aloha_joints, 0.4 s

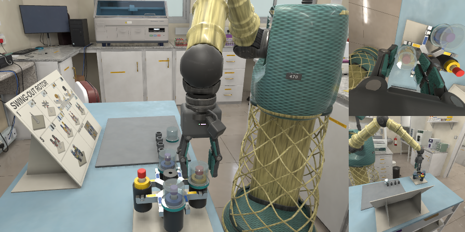R joints 128 4 12 77 -14 -53 -17, 895 -163 146, -1 1 -100, 50 -87 -1, 53. Torso joints 679. Camera 1387 5 475, -84 -40 -37, -43 90 1
[2.236, 0.069, 0.208, 1.342, -0.245, -0.930, -0.294, 0.47, 0.679]

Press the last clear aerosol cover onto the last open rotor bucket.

[2.348, 0.086, 0.174, 1.444, -0.219, -0.938, -0.226, 0.56, 0.679]
